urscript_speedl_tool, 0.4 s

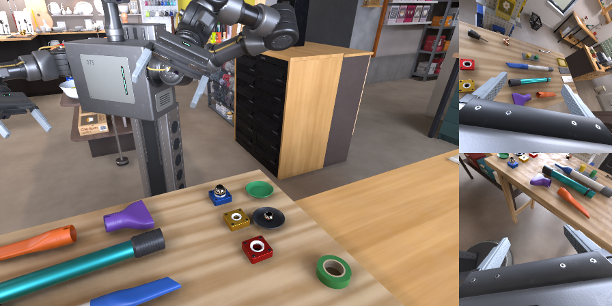R -566 301 705, 65 66 -38, -27 -26 -93, 110. L -126 142 538, -25 52 -81, -91 -42 1, 110. Camera 458, 0 47 88, 100 0 0

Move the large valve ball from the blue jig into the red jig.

speedl(in_tool([0.000, 0.000, 0.000, 0.00, 0.00, 0.00]), a=5) # right
rq_move(0) # right
speedl(in_tool([-0.017, -0.029, -0.004, 0.03, -0.03, 0.02]), a=5) # left
rq_move(19) # left
